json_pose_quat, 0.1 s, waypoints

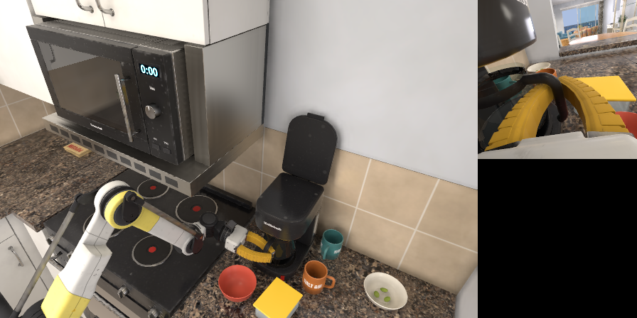R 588 -368 128, 9 -99 -12, -100 -9 1, 0. Camera -66 -647 1015, 70 44 -56, 54 -84 0
{"arm": {"position": [0.588, -0.368, 0.128], "rotation": [0.450, 0.556, -0.502, 0.487], "gripper": 0.000}}

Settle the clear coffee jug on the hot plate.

{"arm": {"position": [0.588, -0.368, 0.133], "rotation": [0.437, 0.543, -0.514, 0.500]}}
